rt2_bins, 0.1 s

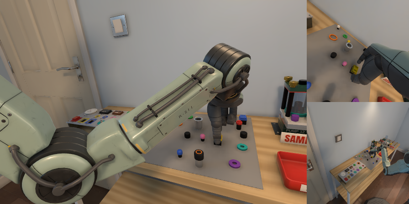R 663 -111 38, 0 0 -100, 91 42 0, 29, tips 19 23 149, 19 90 150, 8 53 89, -13 49 79. Camera 244 -344 333, 57 74 -35, 76 -64 -12

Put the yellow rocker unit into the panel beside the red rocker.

0 128 128 126 128 128 128 202 128 129 128 128 127 128 128 128 128 128 128 128
